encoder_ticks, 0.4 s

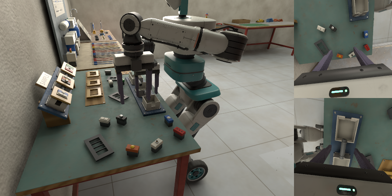R joints 90 -12 -94 89 -90 87 9, 313 141 54, 0 0 -100, 100 3 0, 96. L joints 118 71 -104 97 -80 101 -63, 430 420 188, 0 0 -100, -100 -3 0, 88. Torso joints 269. Base. Camera 531 987 508, -22 -85 -49, -97 25 -1
3071,1911,984,3057,1024,3033,2150,96,3386,2860,868,3150,1140,3202,1334,88,269,0,0,2048

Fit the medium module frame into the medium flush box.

3114,1963,1033,3035,1064,3079,1980,96,3385,2859,868,3149,1140,3202,1334,88,269,0,0,2048
